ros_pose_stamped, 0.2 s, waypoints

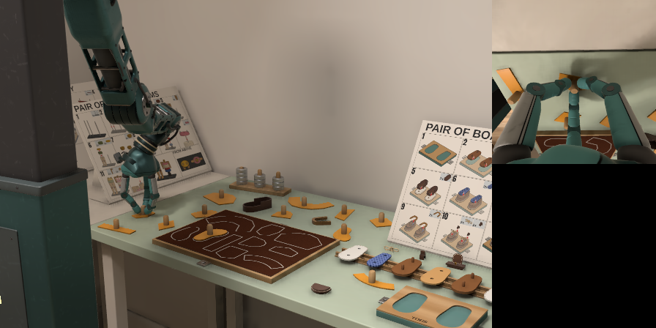R 447 174 783, 0 0 -100, 74 -67 0, 13, tips 0 -14 153, 13 8 153, -13 8 153. Base. Camera -864 -850 1349, 85 46 -27, 47 -88 -1
pose: {position: {x: 0.4474, y: 0.1741, z: 0.7830}, orientation: {x: 0.914, y: 0.406, z: 0.000, w: 0.001}}
gripper: {position: 0.0130}
thumb: {thumb_x: 0.0000, thumb_y: -0.0141, thumb_z: 0.1525}
index: {index_x: 0.0131, index_y: 0.0076, index_z: 0.1528}
middle: {middle_x: -0.0132, middle_y: 0.0076, middle_z: 0.1526}
base: {forward: 0.0000, left: 0.0000, turn_left: 0.000}

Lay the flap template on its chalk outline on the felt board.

pose: {position: {x: 0.4474, y: 0.1740, z: 0.7831}, orientation: {x: 0.914, y: 0.406, z: 0.000, w: 0.001}}
gripper: {position: 0.0105}
thumb: {thumb_x: 0.0000, thumb_y: -0.0121, thumb_z: 0.1515}
index: {index_x: 0.0111, index_y: 0.0066, index_z: 0.1518}
middle: {middle_x: -0.0112, middle_y: 0.0066, middle_z: 0.1516}
